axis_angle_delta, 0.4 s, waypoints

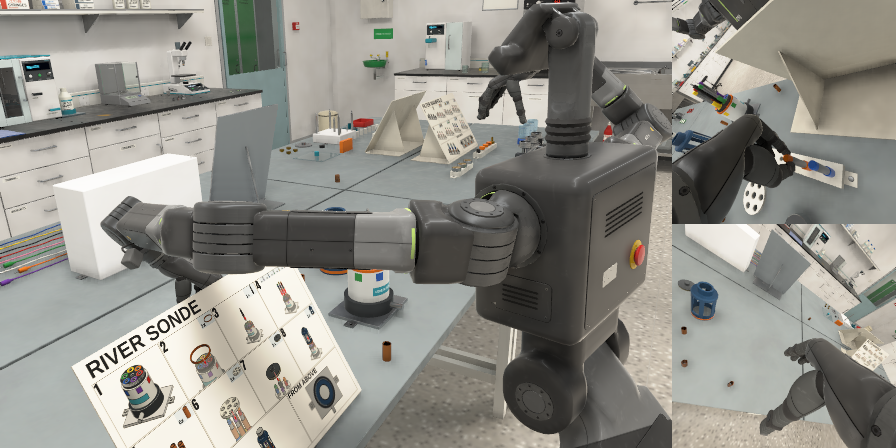R 382 -439 386, 0 0 -100, 100 0 0, 96, tips 15 -12 123, 21 106 124, 4 106 125, -13 107 122, -28 104 102. L 472 402 121, 0 0 -100, 57 82 0, 2, tips 15 -33 124, 16 -56 126, 6 -44 70, -10 -40 62, -21 -40 56. Base. Camera -345 830 626, 69 -64 -34, -69 -72 -3

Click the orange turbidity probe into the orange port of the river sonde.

right position: 0.0 0.0 0.0; rotation: 1.00 0.05 0.07 0.1
left position: 0.0 -0.1 2.3; gripper: 0.1; thumb: 0.1 -0.8 -0.2; index: 0.1 0.8 -0.3; middle: 0.0 0.0 -0.4; ring: 0.0 0.0 -0.4; little: 0.0 0.0 -0.2
base: 0.0 0.0 0.0
